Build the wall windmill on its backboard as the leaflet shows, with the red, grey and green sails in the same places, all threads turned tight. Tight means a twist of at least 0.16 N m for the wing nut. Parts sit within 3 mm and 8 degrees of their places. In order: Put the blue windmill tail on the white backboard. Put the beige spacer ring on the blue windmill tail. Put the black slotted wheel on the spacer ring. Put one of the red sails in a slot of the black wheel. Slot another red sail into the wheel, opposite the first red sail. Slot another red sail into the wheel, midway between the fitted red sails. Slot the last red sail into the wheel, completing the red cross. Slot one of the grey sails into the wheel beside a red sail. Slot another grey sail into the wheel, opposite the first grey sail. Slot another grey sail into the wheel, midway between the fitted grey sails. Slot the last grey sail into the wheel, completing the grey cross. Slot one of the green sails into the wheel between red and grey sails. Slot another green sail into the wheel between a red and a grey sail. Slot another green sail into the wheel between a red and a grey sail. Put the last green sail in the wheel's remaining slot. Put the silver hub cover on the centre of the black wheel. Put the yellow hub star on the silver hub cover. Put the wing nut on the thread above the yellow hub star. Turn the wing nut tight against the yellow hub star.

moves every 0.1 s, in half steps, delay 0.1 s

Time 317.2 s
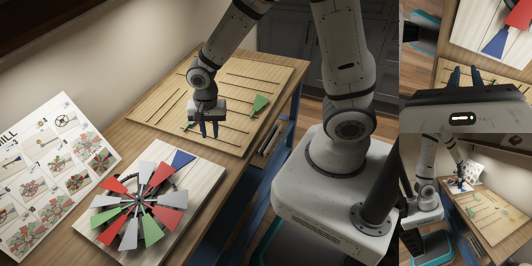C544 R498656414499600499402500519026e555527394

R574498585503524499500
R574500585501524498500
R574502585501524498500
R574506585501524498500
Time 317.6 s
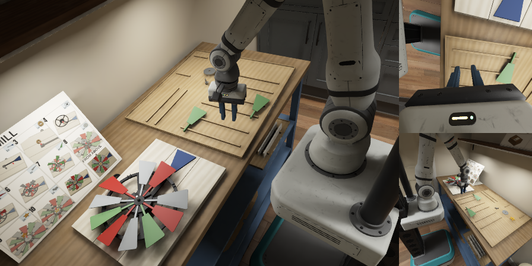C544 R514656432499600499407500536026e562526398

R574514585503524499500
R571526582503522499500
R559546569501514498500
R545560553501506498500
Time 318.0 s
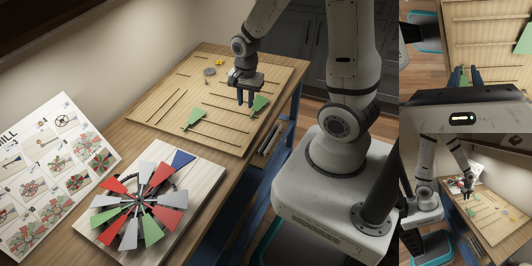C544 R528662448499600499413500550026e562527407

R524558532
R509546513
R503526504
hold
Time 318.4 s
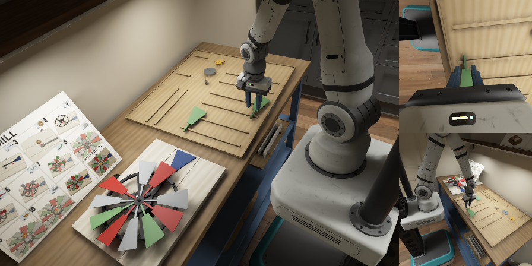C544 R532671452500600499414500550026e558531416

R500500500
hold
hold
hold
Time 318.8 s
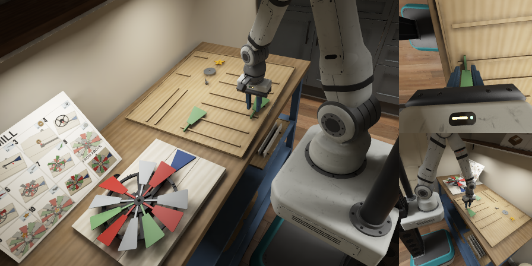C544 R532671452500600500414500550026e557531416

hold
R500510500
R501520498500502500500
R500524500
R500520500
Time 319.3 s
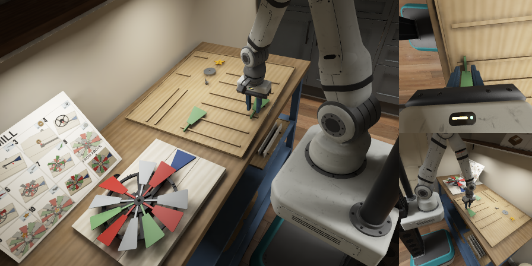C544 R532674452500600500414500551026e555532419

R500510500
hold
R500500500
R500500500500500500474
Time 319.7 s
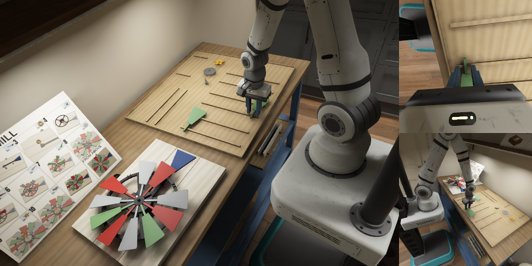C544 R532676452500600500414500551026e555533420

hold
hold
hold
hold
hold
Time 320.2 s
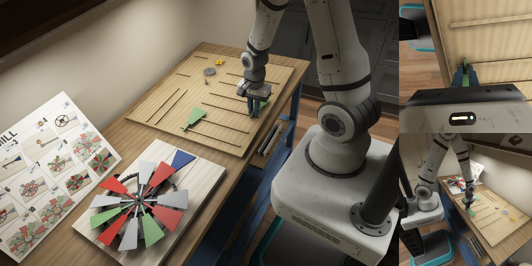C544 R532676452500600500414500551006e555533420

hold
hold
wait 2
R500480500
R499456497
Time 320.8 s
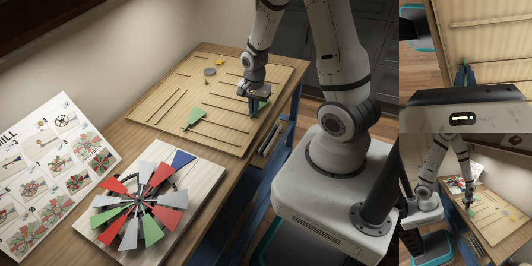C544 R532675452500600500414500551005e555532419

R488432488500506500500
R473420473500510500500
R452430452500514500500
R435450432500514500500
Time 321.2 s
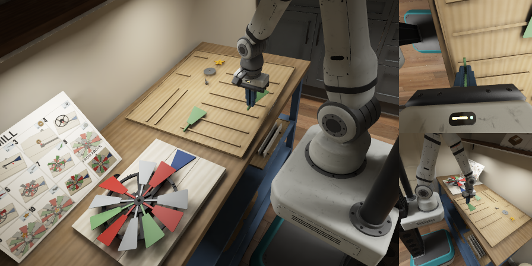C544 R526660447500600501418500557005e562527405

R424472423498514499500
R421486421497514501500
R419496420497516501500
R420500418497516501500
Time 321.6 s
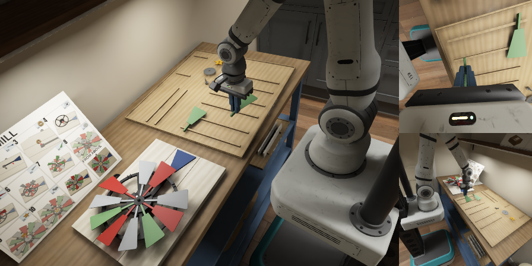C544 R510656430501600501424500565005e560526398

R418502417499514502500
R420502418499514502500
R420502418497516501500
R420502418497516501500
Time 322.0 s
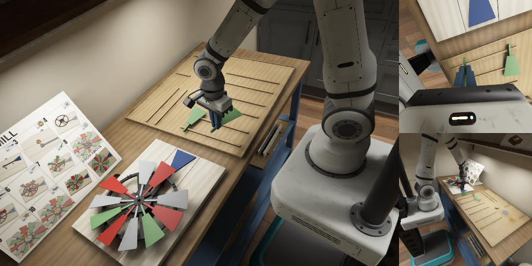C544 R491656411501600501433500574005e551528394

R420502418497514501500
R420502418497514501500
R420502418499516502500
R420502418499516502500
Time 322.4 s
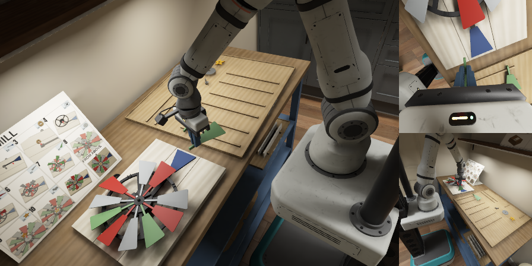C544 R476656396500600501440500580005e541531389

R420502418498514499500
R420502418498514499500
R420504418499516502500
R423508422499514502500
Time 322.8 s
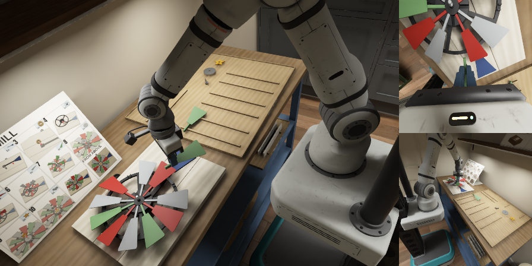C544 R457656377500600501451499587005e529537382

R432524431497510501500
R443540443497508501500
R466546465
R487540487
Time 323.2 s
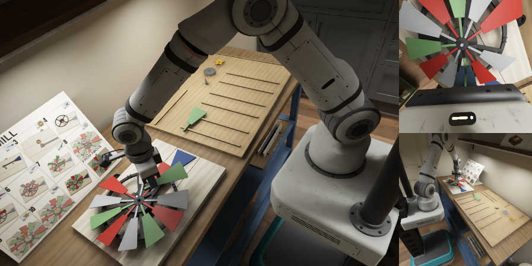C544 R447663367500600500455500589005e518545376

R498524499
hold
hold
hold
hold
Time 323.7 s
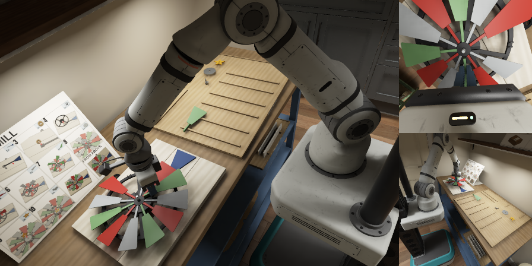C544 R447666367500600500455500589005e516546376

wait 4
R500500500
R500502500
R500506500
R500506500
R500506500
R498506499
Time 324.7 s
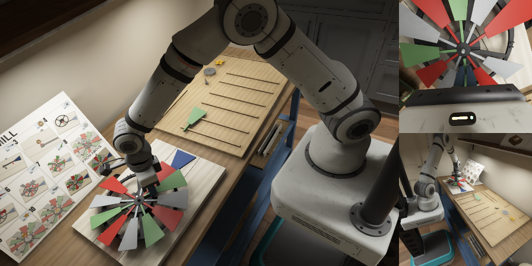C544 R447667367500600500455500589005e516547376

R498506499
R498506499
hold
hold
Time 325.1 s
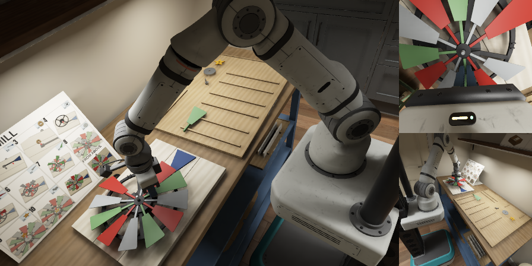C544 R447668367500600500455500589005e515547376

hold
R500500500500500500510
R500500500500500500507
hold
hold
